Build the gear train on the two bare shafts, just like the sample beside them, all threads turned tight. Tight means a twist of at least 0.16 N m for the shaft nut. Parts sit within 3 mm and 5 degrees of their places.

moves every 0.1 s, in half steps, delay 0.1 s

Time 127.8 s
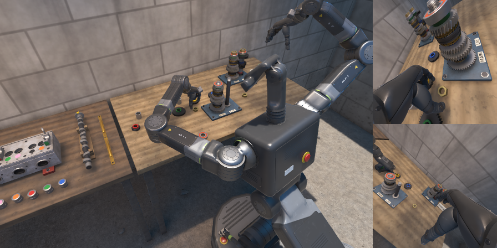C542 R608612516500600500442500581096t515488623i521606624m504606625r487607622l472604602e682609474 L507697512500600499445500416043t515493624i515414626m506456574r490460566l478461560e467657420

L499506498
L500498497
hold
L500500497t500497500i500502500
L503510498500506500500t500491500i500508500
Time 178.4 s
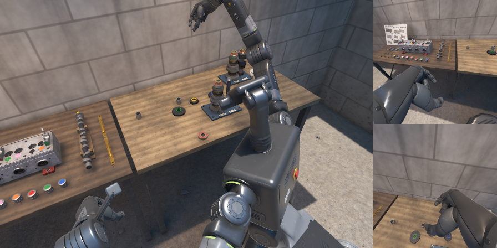C542 R502587522453587483467501595036t515512624i515582625m506544574r490541565l478540559e574609486 L447644326527587542584500445026t515482625i515425625m507457574r490460566l478461559e493659256

R406564488501474503500
R415580486499484502500
R423588482
R426592479
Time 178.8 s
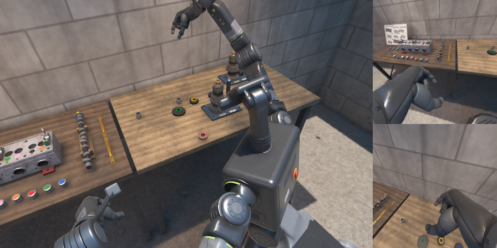C542 R483600519456587476453500588036t515512624i515582625m506544574r490541565l478540559e567617490 L447644326527587542584500445026t515482625i515425625m507457574r490460566l478461559e493659256

R429594478500502500500
R430596477500506500500
R432596477500510500500
R434598476499512502500
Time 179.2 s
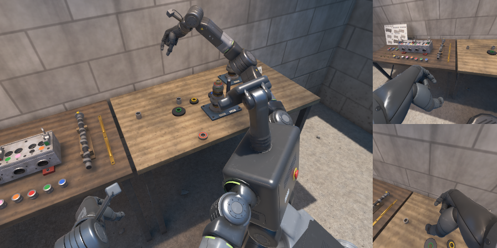C542 R469618514456587477455500589036t515512624i515582625m506544574r490541565l478540559e563626493 L447644326527587542584500445026t515482625i515425625m507457574r490460566l478461559e494659256

R436598477499514502500
R437600475500516500500
R439600476500518500500
R439600476500518500500
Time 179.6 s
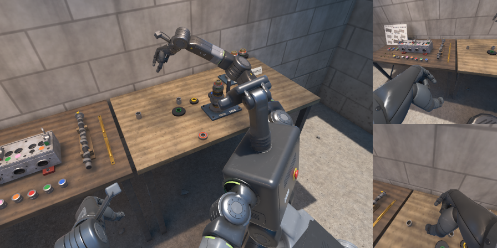C542 R456638510454587482464500593036t515512624i515582625m506544574r490541565l478540559e557634494 L447644326527587542584500445026t515482625i515425625m507457574r490460566l478461559e494659256

R440600476500518500500
R440600476500518500500
R440600476501518503500
R440602476501518503500
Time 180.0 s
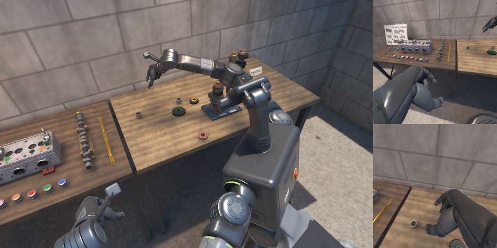C542 R444658505452587487476501597036t515512624i515582625m506544574r490541565l478540559e548641491 L447644326527587542584500445026t515482625i515425625m507457574r490460566l478461559e494659256

R442604477500518500500
R444604478500518500500
R446604479500518500500
R452598479500514500500
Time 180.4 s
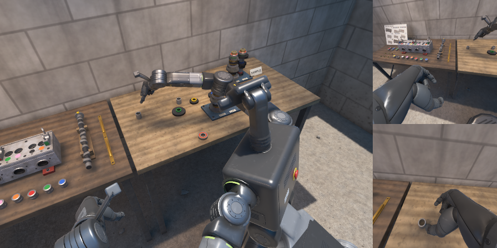C542 R432678501450587494488500599036t515512624i515582625m506544574r490541565l478540559e536649484 L447644326527587542584500445026t515482625i515425625m507457574r490460566l478461559e494659256

R465586484500512500500
R480560492
R493530497
hold
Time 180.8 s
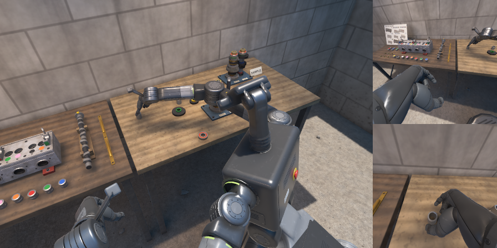C542 R425694498450587497494500600036t515512624i515582625m506544574r490541565l478540559e530655478 L447644326527587542584500445026t515482625i515425625m507457574r490460566l478461559e494659256

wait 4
R504496501
hold
hold
hold
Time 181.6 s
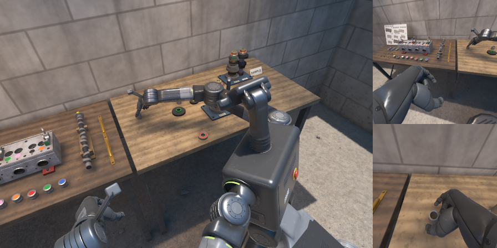C542 R425694499450587497494500600036t515512624i515582625m506544574r490541565l478540559e530655478 L447644326527587542584500445026t515482625i515425625m507457574r490460566l478461559e494659256

R504514501t500502500i500497500
R506530502t500505500i500495500
R506538502i500495500
R504530501t500504500i500496500
R504518500i500496500
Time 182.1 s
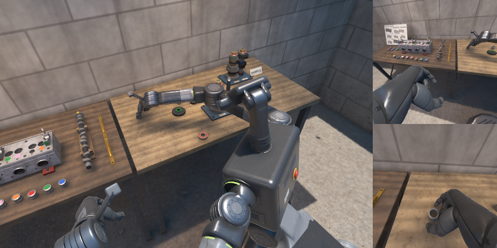C542 R425699499450587497494500600030t515516624i515577626m506544574r490541565l478540559e531658479 L447644326527587542584500445026t515482625i515425625m507457574r490460566l478461559e494659256

Rt500509499i501490499m500500498r500500499l501500499
Rt500501500i500498500m500500501r500500501l501500500
R502498501i500502500m500500501
hold
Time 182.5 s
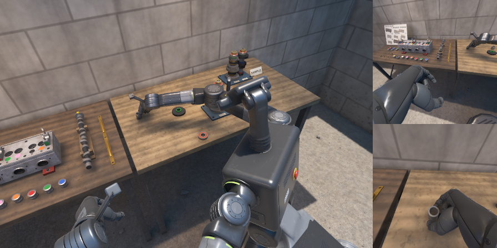C542 R426701499450587497494500600022t515521624i515572625m506543574r490541566l479539559e531659479 L447644326527587542584500445026t515482625i515425625m507457574r490460566l478461559e494659256

hold
Rt500505500i500495500
Ri500495500
Rt500505500i500495500
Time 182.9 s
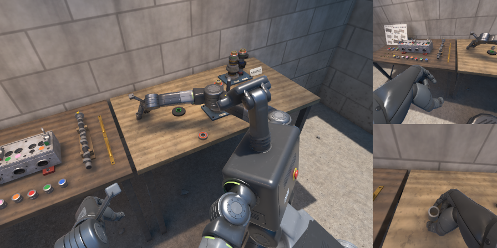C542 R425701499450587497494500600023t515521624i515572625m506544574r490541566l479539559e531659479 L447644326527587542584500445026t515482625i515425625m507457574r490460566l478461559e494659256

Rt500504500i500495500
Rt500504500i500495500
Rt500504500i500497500
Rt500503499i500496499
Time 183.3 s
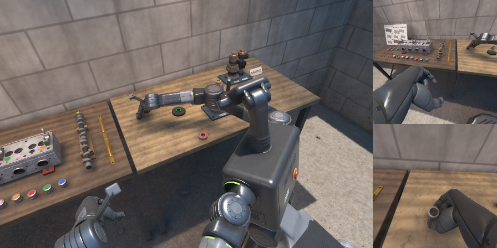C542 R425701499450587497494500600017t515525625i515569626m506544574r490541566l479539559e531659479 L447644326527587542584500445026t515482625i515425625m507457574r490460566l478461559e494659256

Rt501509498i501489497m500500498r500500498l500500499
Rt501515496i502483495m500500497r500500497l500500497
Rt501517496i502483495m500500497
R504492501t502518495i503483495m500500497r500500497l501500497
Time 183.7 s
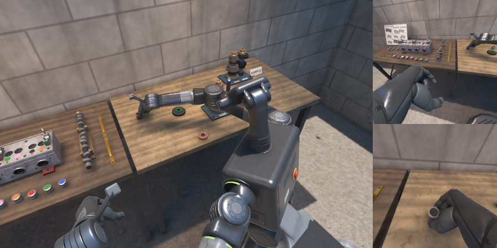C542 R425701499450587497494500600015t515526624i515566625m506544572r490541564l479540557e531659479 L447644326527587542584500445026t515482625i515425625m507457574r490460566l478461559e494659256

R504486501m500500497r500500497
R506464502m500500497l501501498
R507434503501494503500m500500497r500500497l500500498
R515402506501486503500
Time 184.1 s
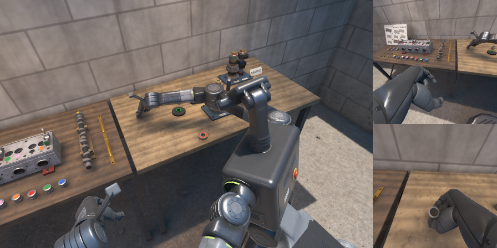C542 R426695499450586497493500600014t515526624i516567625m506544568r490540560l479540554e532656480 L447644326527587542584500445026t515482625i515425625m507457574r490460566l478461559e494659256

R524386510500478500500m500500497r500501497l500500498
R533376515500472500500
R538378517500468500500m500500497r500501498l500501498
R550384520500466500500
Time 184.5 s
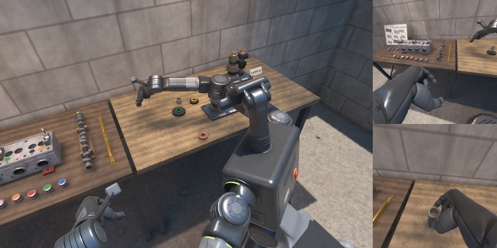C542 R431673501451586489477500597014t515526624i516567625m506544565r490541558l479540552e539646486 L447643326527587542584500445026t515482625i515425625m507457574r490460566l478461559e494659256

R569394521500468500500
R588410522500474500500m500501499r500501499l500501499
R601426521500478500500
R610440520498482499500
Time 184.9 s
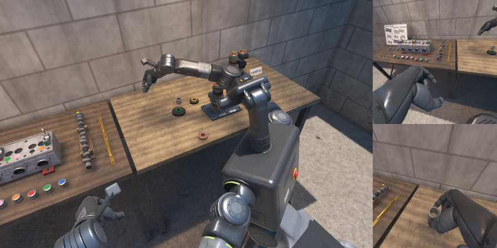C542 R446656505454587480459499591015t515526624i516567625m506545563r490542556l478542551e554641494 L447644326527586542584500445026t515482625i515425625m507457574r490460566l478461559e494659256

R617454520498486499500
R621462520498490499500
R624470519500492500500
R624476517500494500500
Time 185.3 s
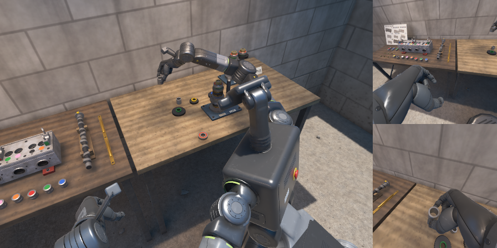C542 R465649508456586476453500588015t515526624i516567625m506545563r490542556l478542551e569640500 L447644326527586542584500445026t515482625i515425625m507457574r490460566l478461559e494659256

R626480518
R627484516498498499500
R627486516498498499500
R626490513
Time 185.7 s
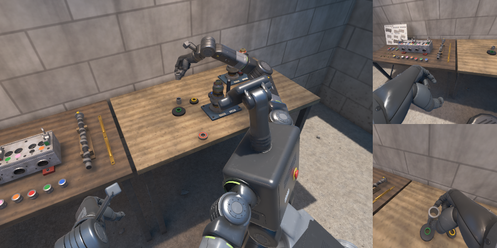C542 R492645511456586475450499587015t515526624i516567625m506545563r490542556l478542551e595644504 L447643326527586542584500445026t515482625i515425625m507457574r490460566l478461559e494659256

R626492513
R629496512498502499500
R629498512498504499500
R627500510500506500500
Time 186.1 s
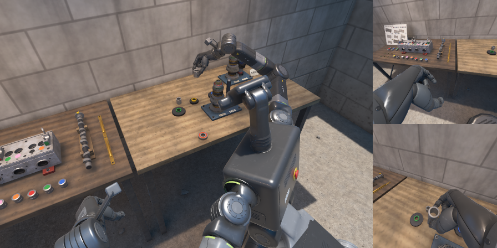C542 R517644514455586475451500587015t515526624i516567625m506545563r490542556l478542551e615649501 L447643326527587542584500445026t515482625i515425625m507457574r490460566l478461559e493659256

R627502510501506498500
R626504509501506498500
R626506509499506497500
R615510509
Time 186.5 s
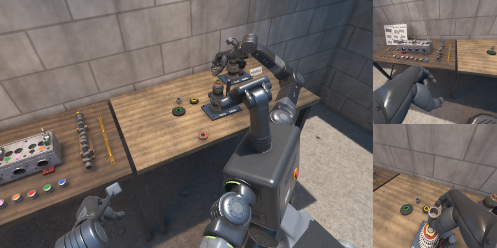C542 R541645516455586478455500589015t515526624i516567625m506545563r490542556l478542551e633655493 L447643326527587542584500445026t515482625i515425625m507457574r490460566l478461559e493659256

R598514507500504500500
R569514506e547526467
R533508502
hold
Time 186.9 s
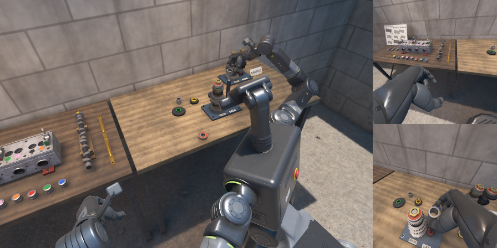C542 R555648517454586479457499590015t515526624i516567625m506545563r490542556l478542551e643660486 L448643326527587542584500445026t515482625i515425625m507457574r490460566l478461559e494659256

hold
hold
hold
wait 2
R497500501
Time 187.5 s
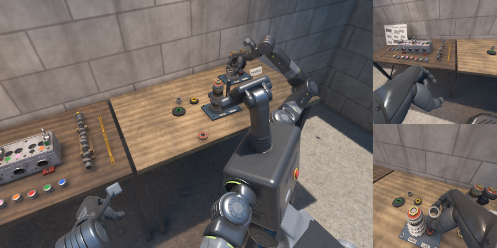C542 R555648517455586479457500590015t515526624i516567625m506545563r490542556l478542551e643660486 L448643326527587542584500445026t515482625i515425625m507457574r490460566l478461559e494659256

hold
hold
hold
R498510499
R496520499
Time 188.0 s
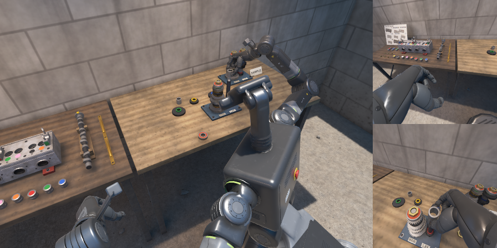C542 R555648517454586479457500590015t515526624i516567625m506545563r490542556l478542551e643660486 L448643326527587542584500445026t515482625i515425625m507457574r490460566l478461559e494659256

R496530499
R498536499
R500556500
R502576501
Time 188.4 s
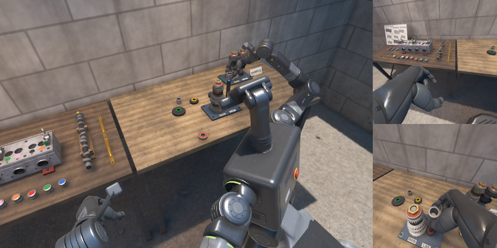C542 R554655517455586479457500590015t515526624i516567625m506545563r490542556l478542551e647661482 L447643326527587542584500445026t515482625i515425625m507457574r490460566l478461559e494659256

R501594498e534522464
R501602498t503517495r499501499
R498606499
R500604500
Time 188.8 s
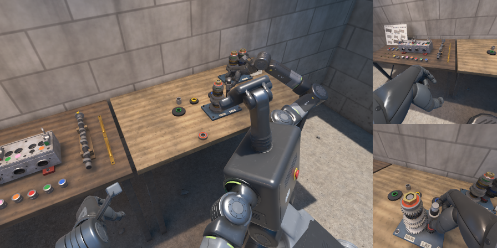C542 R554673517455586479457500590014t516527624i516567625m506545563r490543556l478542551e654664475 L448643326527587542584500445026t515482625i515425625m507457574r490460566l478461559e494659256

R501590498
R501570498
R501540498e503506493
hold
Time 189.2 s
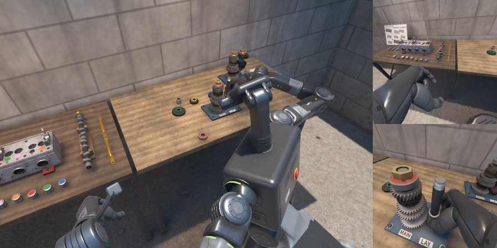C542 R554689517455586479457499590014t516527624i516567625m506545563r490543556l478542550e657665471 L448643326527587542584500445026t515482625i515425625m507457574r490460566l478461559e494659256

hold
hold
Rt501511497i501487496
Rt500504499i500495499
R500496500t500499500i500501500
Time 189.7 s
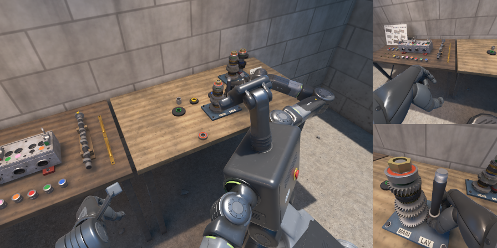C542 R554691517455586479457499590014t516527624i515567625m506545563r490543556l478542550e657665471 L448643326527587542584500445026t515482625i515425625m507457574r490460566l478461559e493659256

Rt500499500
Rt500498500i500501500
Rt500498500i500501500
Rt500494500i500505500m500500502r500499501l500499501
Rt500488501i500511500m500499506r500499502l501497503
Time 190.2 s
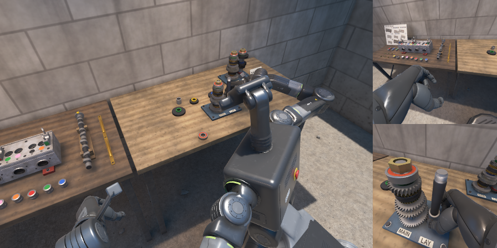C542 R554690517455586479457500590020t516524624i515571626m506545563r490543556l478542551e657665471 L448643326527587542584500445026t515482625i515425625m507457574r490460566l478461559e493659256

Rt500484501i500515500m500500506r500498506l500499504
Rt500483500i500516499m500500506r500499504l501499503
Ri500510500m500500505l501500506
Rt499494500m500499504r501498503l501499504
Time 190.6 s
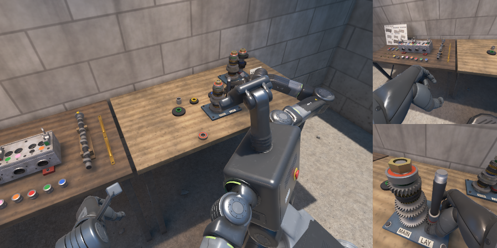C542 R554690517455586479457499590047t516505624i515589625m506544571r490541561l478539555e657665471 L448643326527587542584500445026t515482625i515425625m507457574r490460566l478461559e493659256

Rm500499503r501498503l500500504
Rr500499503l500500502
R502496501
R522476511500498500500r500501501
R544452520500494500500r500501501
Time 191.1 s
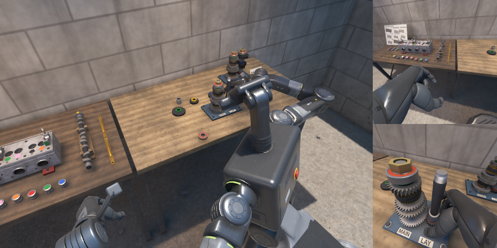C542 R555690517455587479457500590049t515503625i515590626m506543574r490539564l478539560e657665471 L448643326527587542584500445026t515482625i515425625m507457574r490460566l478461559e493659256

R554422521500486500500r500501501
R548404515498476499500r500500501e490506513
R534390507498470499500e474498533
R520384499500466500500e465486546
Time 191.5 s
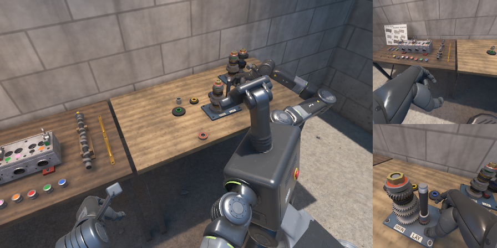C542 R564675520457586474447500585049t515503625i515590626m506543574r490540566l478539560e656666472 L448643326527587542584500445026t515482625i515425625m507457574r490460566l478461559e494659256

R503388488500462500500e454478557
R485390479500460500500e443472563
R461406469500458500500
R439422459500458500500
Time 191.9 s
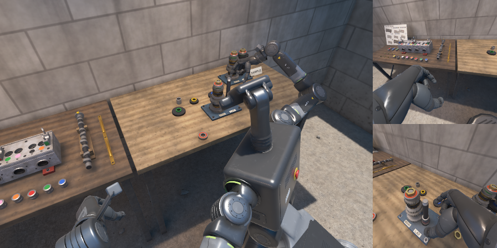C542 R565653517465586464428500569049t515503625i515590626m506543574r490540566l478539560e646661484 L448643326527587542584500445026t515482625i515425625m507457574r490460566l478461559e494659256

R417444450500460500500
R405460445500464500500
R398478442500470500500
R397486440500476500500
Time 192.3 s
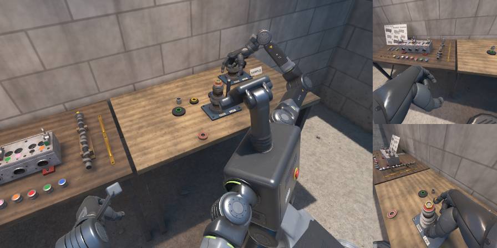C542 R549643507476587457412500548049t515503625i515590626m506543574r490540566l478539560e633654493 L447643326527587542584500445026t515482625i515425625m507457574r490460566l478461559e494659256

R396492437500482500500
R398494438500488500500
R398496438499496502500
R400498437499506502500e437476518
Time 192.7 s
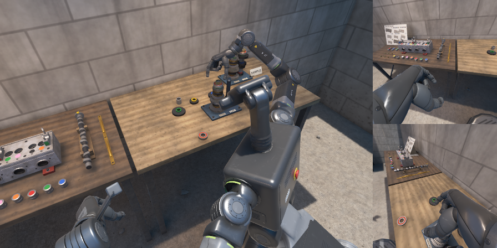C542 R529642495481587454407500538049t515503625i515590626m506543574r490540566l478539560e619649499 L447643326527587542584500445026t515482625i515425625m507457574r490460566l478461559e494659256

R403502436499516502500e440472515 Le497502501
R404502432500522500500e437468512
R406506433500528500500
R406504433499532502500
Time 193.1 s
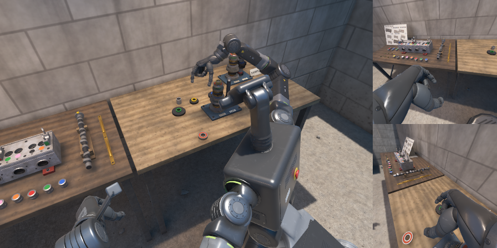C542 R510642483477587456412500547049t515503625i515590626m506543574r490540566l478539560e606644502 L447644326527587542584500445026t515482625i515425625m507457574r490460566l478461559e493659256

R418504442499530502500
R437504453499524502500
R463502473
R487500489499506502500
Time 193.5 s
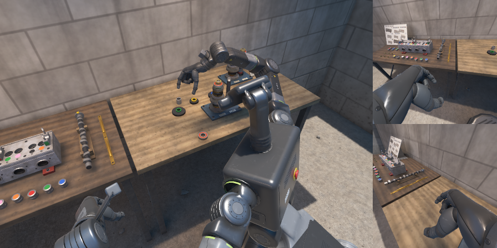C542 R495644472469587461422500562049t515503625i515590626m506543574r490540566l478539560e594639503 L447644326527587542584500445026t515482625i515425625m507457574r490460566l478461559e493659256

hold
hold
hold
hold
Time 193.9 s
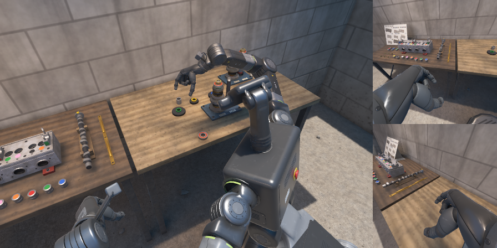C542 R494644472468586461422500563049t515503625i515590626m506543574r490540566l478539560e594639503 L447644326527587542584500445026t515482625i515425625m507457574r490460566l478461559e493659256

hold
R504498501
R506498502
hold
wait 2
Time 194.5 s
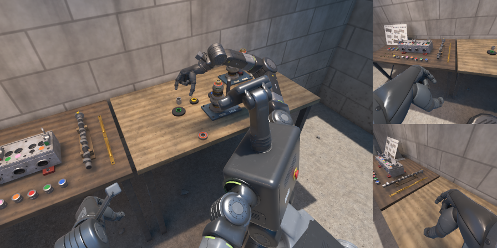C542 R494644472468586461422500563049t515503625i515590626m506543574r490540566l478539560e594639503 L447644326527587542584500445026t515482625i515425625m507457574r490460566l478461559e493659256

hold
B500494497
B501484490
R505500504500500500500 B501472483
B501461476
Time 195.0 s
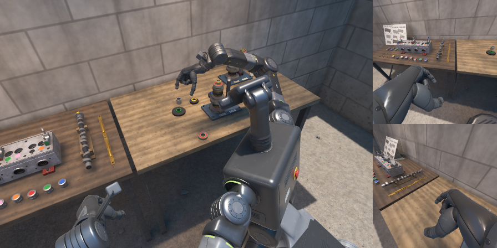C542 R497643476467587462424500564049t515503625i515590626m506543574r490540566l478539560e601639507 L448644331528586542583500444026t515482625i515425625m507457574r490460566l478461559e493659264

B501452471
B501444466
B501438462
B500434459
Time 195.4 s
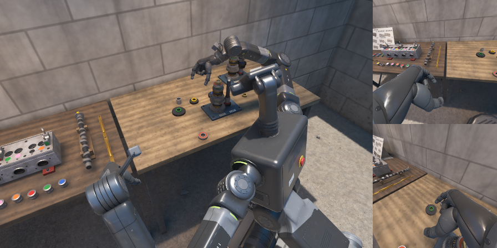C542 R516644498465586464429500570049t515503625i515590626m506543574r490540566l478539560e619639519 L456643357531587539578500438026t515482625i515425625m507457574r490460566l478461559e495659283

B500433459
B500431458
B501434460
B501439462
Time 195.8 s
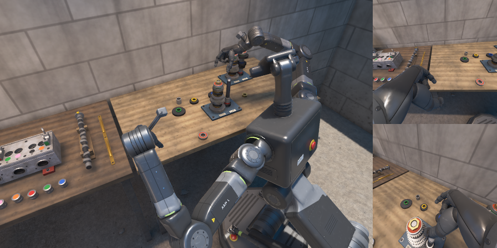C542 R553644531460586469439500579049t515503625i515590626m506543574r490540566l478539560e662639540 L474643400536587535569500428026t515482625i515425625m507457574r490460566l478461559e504659325

B501445466
B500452471
B501462477
B501473483
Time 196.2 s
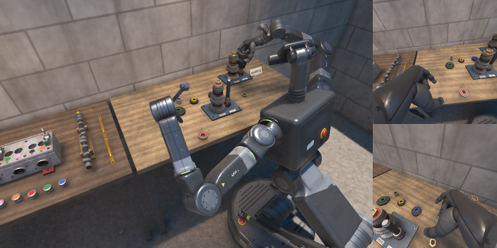C542 R582644552457586473447500585049t515503625i515590626m506543574r490540566l478539560e688639549 L491643429539587531562500421026t515482625i515425625m507457574r490460566l478461559e512659349

B501484490
hold
hold
hold
